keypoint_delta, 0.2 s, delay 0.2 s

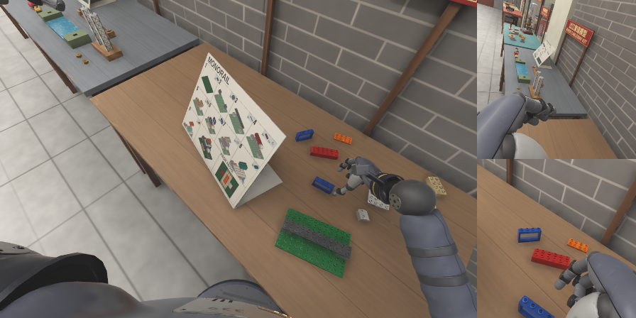R 291 572 326, -36 92 19, 36 -5 93, 46, tips 16 1 125, 15 82 125, 6 43 74, -10 40 66, -21 39 59. L -278 120 370, 54 56 63, 72 8 -69, 96, tips 15 12 123, 21 -106 124, 4 -106 125, -13 -107 122, -28 -104 102. Base. Head 13 55. Camera 680, 0 82 57, 100 0 0

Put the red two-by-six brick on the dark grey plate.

R547526592484487504465491480t500516499i501486498m500501499r500500499l500500500 L500500500
